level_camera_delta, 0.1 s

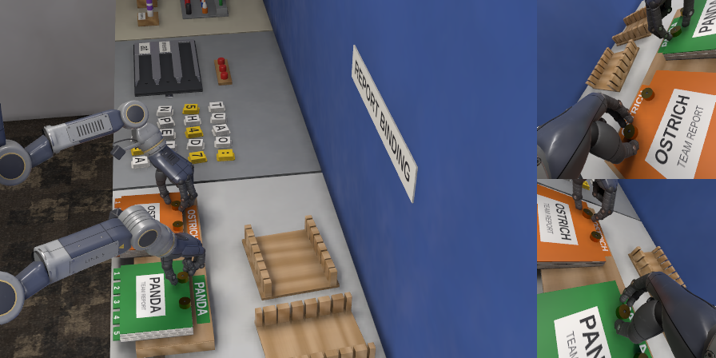R -195 1204 1334, 0 100 0, 64 0 77, 29, tips 15 25 124, 24 69 126, 6 69 125, -10 40 65, -21 39 59. L -231 1204 1593, 0 100 0, -88 0 48, 29, tips 15 -25 125, 24 -69 125, 6 -69 125, -10 -41 66, -21 -39 60. Base. Camera 2135, 0 58 81, 100 0 0

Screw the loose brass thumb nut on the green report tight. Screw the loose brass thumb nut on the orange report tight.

R500501500500501500498t500502500i500497500m500498500r500500500l500500500 L500500500500500500501t500500500i500500500m500500500r500500500l500500500 B500500500
